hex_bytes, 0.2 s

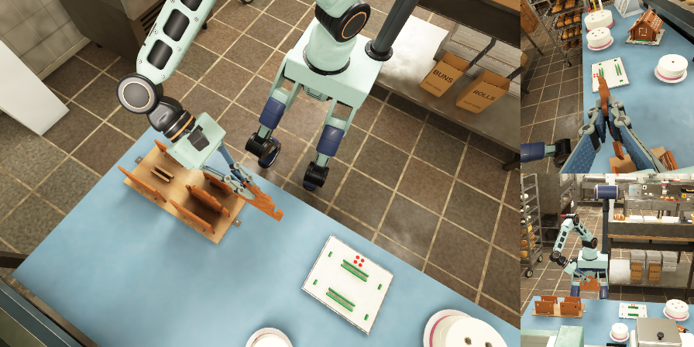R 3 559 198, 68 60 -42, -52 0 -85, 6. Base. Camera 819, 5 92 39, 100 -5 0

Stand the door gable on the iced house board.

800800800800800800FFF7F49267FF
